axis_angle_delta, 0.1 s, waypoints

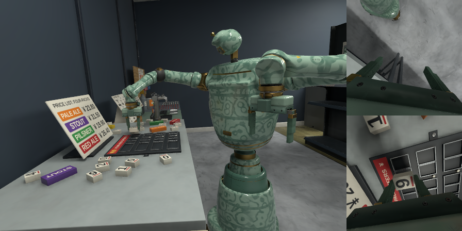R 551 -371 924, -1 0 -100, -81 58 0, 49. L 402 387 1002, 0 -1 -100, 0 100 -1, 110. Base. Camera 968 714 1188, -54 -83 -18, -83 55 -7

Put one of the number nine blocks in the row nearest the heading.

right position: 0.3 0.5 -0.4; rotation: 0.06 -0.04 1.00 1.5; gripper: 3.5
left position: 0.0 -0.1 -0.1; rotation: 0.76 0.64 0.06 0.5
base: 0.0 0.0 0.0
